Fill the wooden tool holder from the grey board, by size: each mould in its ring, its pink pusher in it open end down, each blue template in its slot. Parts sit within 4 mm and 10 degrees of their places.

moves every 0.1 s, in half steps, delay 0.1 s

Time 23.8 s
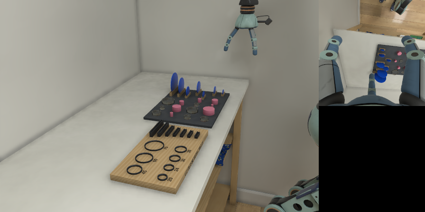C522 R588575582500600500429500429142t500418647i571541647m429541647e631465523

hold
B501502505
B502507517
B504514533
B506521548
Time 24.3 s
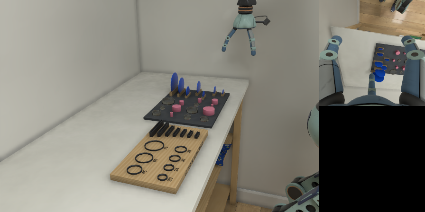C522 R582575578499600500433499426142t500418647i571541647m429541647e628465521

B507526559
B507529565
B507530568
B507528564
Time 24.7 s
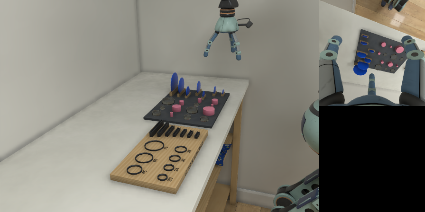C522 R557575557500600500449500414142t500418647i571541647m429541647e614465510

B507524558
B505519545
B503513531
B502507516
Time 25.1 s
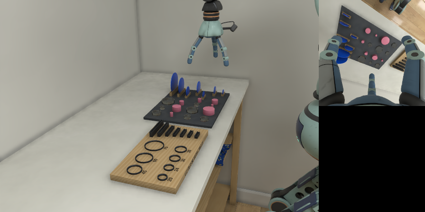C522 R542575538500600500462500408142t500418647i571541647m429541647e605465500

hold
hold
hold
hold
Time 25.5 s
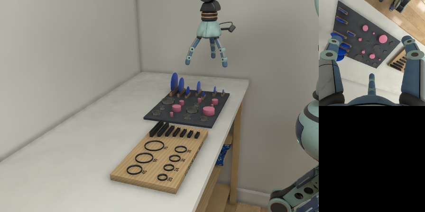C522 R542575537500600500462500407142t500418647i571541647m429541647e604465499

hold
hold
hold
R492496504500514500500t500508500i493496500m507496500
R481492507500528500500t500512500i490494500m510494500
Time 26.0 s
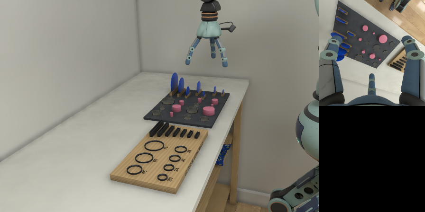C522 R542575537500600500461500408142t500418647i571541647m429541647e604465500

R468496513500532500500t500511500i490495500m510495500
R459502518500534500500t500508499i491495499m509495499
R451508521500534500500t500506500i491495500m509495500
R444512523500532500500t500505500i491494500m509494500
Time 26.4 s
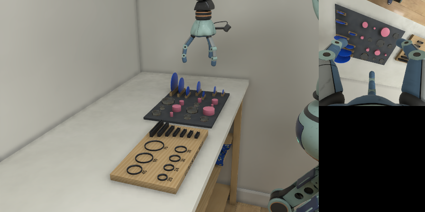C522 R534574540500600500439500421118t500432647i557533647m443533647e597469503

R440514525500532500500t500506500i490494500m510494500
R438516527502532501500t500507500i490494500m510494500
R441520526502532501500t500508500i490494500m510494500
R441524526502532501500t500508500i490494500m510494500
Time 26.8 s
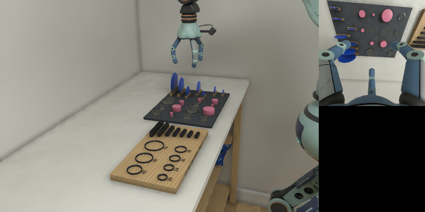C522 R521577546500600500421500438095t500440647i546526647m454526647e587476509

R444532523500532500500t500508500i490494500m510494500
R448540521499534502500t500508500i496498500m504498500
R456546518500534503500t500509500i495498500m505498500
R465552517502532501500t500511500i497498500m503498500
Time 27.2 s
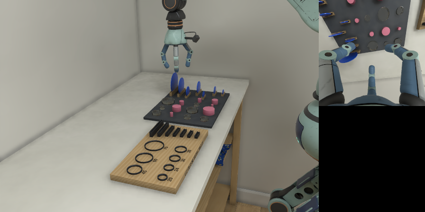C522 R509585551500600499408500460074t500450647i537521647m463521647e576486514

R470560514502532501500t500502500i496498499m504498499
R475562511502532501500t500509498i486492496m514492496
R484564507502532501500t500503499i496498499m504498499
R489564504502532501500t500512498i489493497m511493497
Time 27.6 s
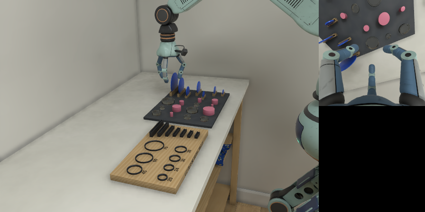C522 R502598554500600500401500484055t500459646i528516645m472516645e569496518

R494558500500532500500t500501501i507504502m493504502
R497548500500532500500
R500534500500534500500i508505502m492505502
R500520500500530503500
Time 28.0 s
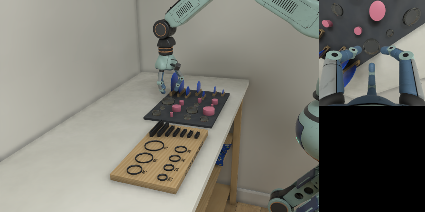C522 R501610554501600500400501510058t500463646i532518646m468518646e566502520

R500510500500518503500
R500504500500506500500
hold
hold
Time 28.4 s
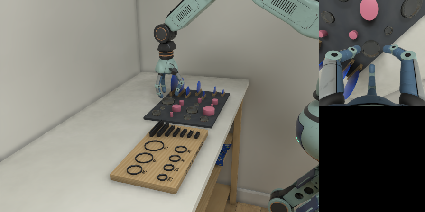C522 R501612554500600500402500521061t500462647i533519646m467519647e565502520

hold
R502512501
R504526501500502500500
R504532501
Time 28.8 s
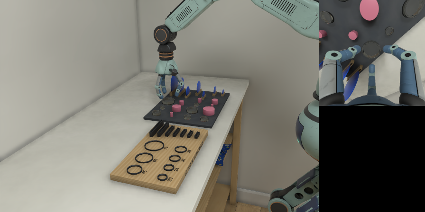C522 R502615554500600500402500522061t500462647i533519646m467519647e565503520

R502532501
R500524500
R500512500
hold
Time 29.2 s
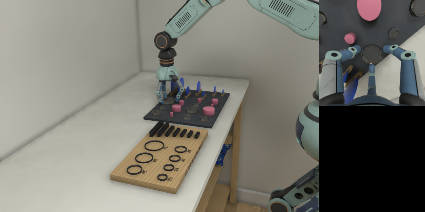C522 R502620554500600500402500522061t500462647i533519646m467519647e563506521

hold
Rt500505500i496497500m504497500
hold
Rt500505500m504498500
Rt500505500i496498500m504498500
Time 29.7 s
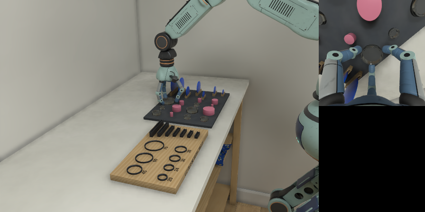C522 R502620554500600500402500522053t500466647i530517647m470517647e563506521

Rt500503499i496498499m503498499
Ri495498499m504497499
hold
R500490500
R500478494i496498499
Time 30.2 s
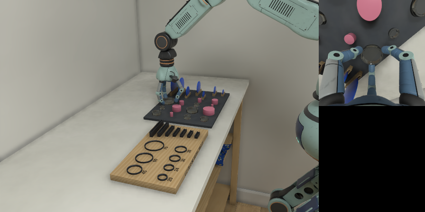C522 R502620554500600500402500522052t500467646i529517647m470517647e564505521

R496468473
R493468447
R489474420
R486480402
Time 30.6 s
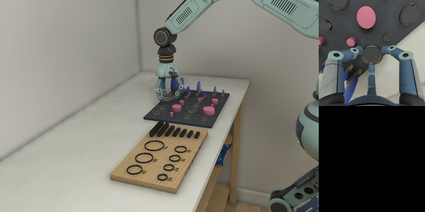C522 R501614546500600500402500522052t500466646i529517647m470517647e565499515

R484486395
R484492395
R484492392
R484492392
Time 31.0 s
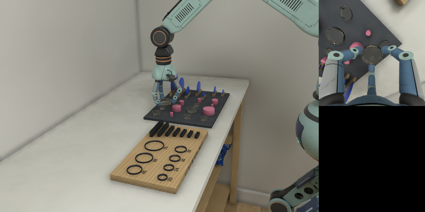C522 R498611523500600500402500522052t500466646i529517647m470517647e564495504

R485492393
R486494396500498500500
R485494393
R484494395i497497499m505499499
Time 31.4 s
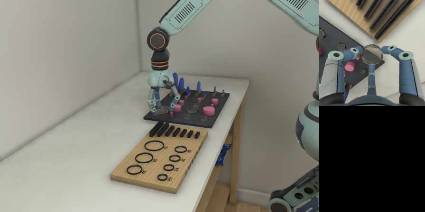C522 R494609499500600501402500521052t500466646i529517647m470517647e563494492

R483494396
R482494394
R484496392
R486500396
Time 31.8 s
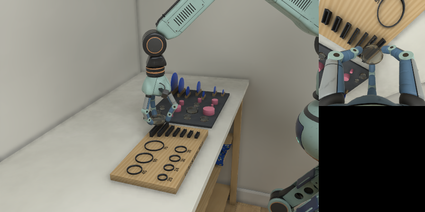C522 R491608475500600501402500521052t500466646i530516647m471518647e561495482

R488508409
R490516428i496498499m503497499
R494522458
R497524485
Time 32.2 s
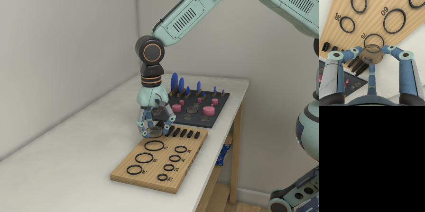C522 R489610457501600501402500521052t500466646i530516647m470517647e558500474

R498516499
R499504502499500502500
R500500500
hold
